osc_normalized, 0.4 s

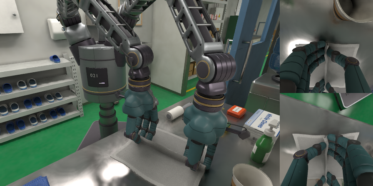R 644 337 28, 0 1 -100, -88 48 0, 5, tips 0 -15 229, 37 16 232, 0 18 233, -37 16 233. L 764 548 29, -1 0 -100, 88 -48 -1, 5, tips 0 15 229, 37 -15 233, 0 -18 233, -37 -16 233. Camera 1198 378 493, -91 -7 -42, -8 100 1

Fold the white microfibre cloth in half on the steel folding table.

[-0.001, 0.015, 0.119, 0.004, 0.005, -0.028, 0.98, 0.000, 0.000, 0.000, 0.000, 0.001, 0.009, 0.000, 0.000, 0.000, 0.000, 0.000, 0.000, 0.009, -0.008, 0.116, -0.004, 0.002, -0.030, 0.98, 0.000, 0.000, 0.000, 0.000, 0.000, 0.000, 0.000, 0.000, 0.000, 0.000, 0.007, -0.002]
